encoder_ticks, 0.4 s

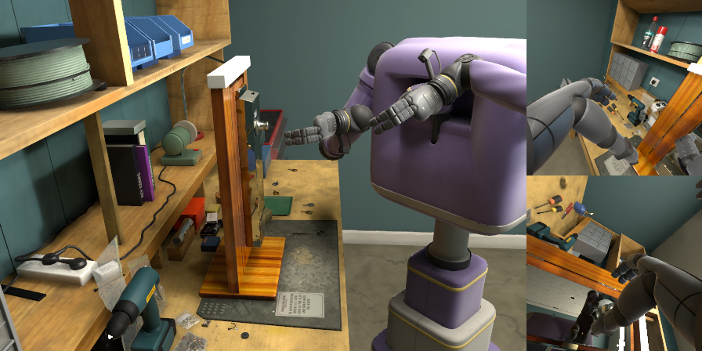R joints 22 24 -42 135 -40 -75 -23, 466 -199 393, 72 -68 -14, 69 68 23, 76, tips 17 -8 105, 26 84 107, 7 84 107. L joints 87 33 -77 138 -148 93 -34, 421 39 473, 43 -70 -58, -87 -50 -4, 83, tips 17 11 104, 26 -92 107, 7 -92 107. Torso joints 566. Camera 1137 591 718, -54 -75 -38, -80 60 -5
2294,2317,1570,3579,1596,1191,1786,76,17,-8,105,26,84,107,7,84,107,3036,2428,1168,3623,359,3105,1660,83,17,11,104,26,-92,107,7,-92,107,566

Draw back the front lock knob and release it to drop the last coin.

2177,2288,1573,3598,1495,1191,1961,75,17,-6,105,26,84,107,7,85,106,3037,2428,1170,3622,361,3105,1659,83,17,11,104,26,-92,107,7,-92,107,565
